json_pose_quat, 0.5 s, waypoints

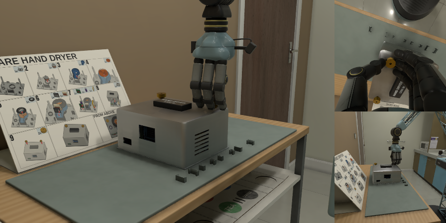R 617 -72 148, 0 0 -100, -38 92 0, 23, tips 0 -23 175, 30 18 177, 0 23 178, -30 18 177. Camera 14 625 339, 73 -64 -24, -66 -75 -1
{"arm": {"position": [0.617, -0.072, 0.148], "rotation": [0.002, -0.194, 0.981, 0.001], "gripper": 0.023, "thumb": [0.000, -0.023, 0.175], "index": [0.030, 0.018, 0.177], "middle": [0.000, 0.023, 0.178], "ring": [-0.030, 0.018, 0.177]}}

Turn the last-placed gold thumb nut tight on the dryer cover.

{"arm": {"position": [0.617, -0.071, 0.148], "rotation": [0.001, 0.280, 0.960, 0.002], "gripper": 0.007, "thumb": [0.000, -0.008, 0.170], "index": [0.030, 0.011, 0.175], "middle": [0.000, 0.011, 0.174], "ring": [-0.030, 0.011, 0.175]}}
